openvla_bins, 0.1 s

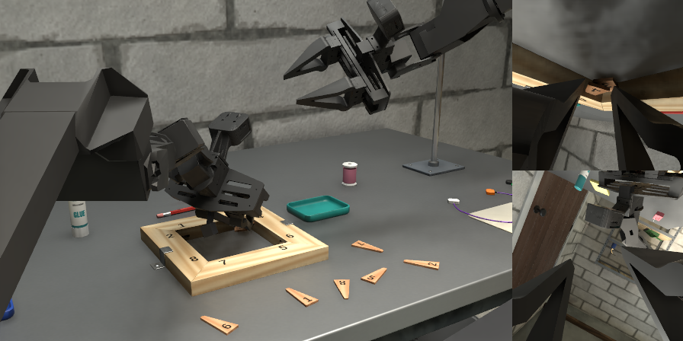R 59 -120 779, -93 33 -16, 36 81 -46, 45. L -22 76 836, 38 50 78, -85 -15 51, 26. Camera 333, -2 -96 -28

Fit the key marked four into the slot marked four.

128 128 128 128 128 128 172 126 122 121 128 129 128 134
